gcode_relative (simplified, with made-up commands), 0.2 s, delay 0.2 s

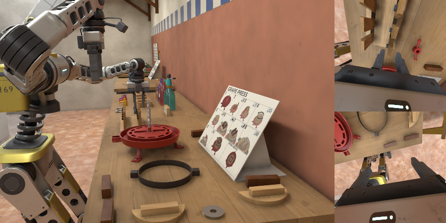R 260 -270 372, 0 0 -100, 0 -100 0, 110. L 398 325 158, 0 0 -100, 100 1 0, 30. Base. Camera 349 -1135 445, 13 97 -22, 99 -14 -3

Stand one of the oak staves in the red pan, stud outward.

T2 G91 G1 X0.1 Y-0.1 Z-16.5
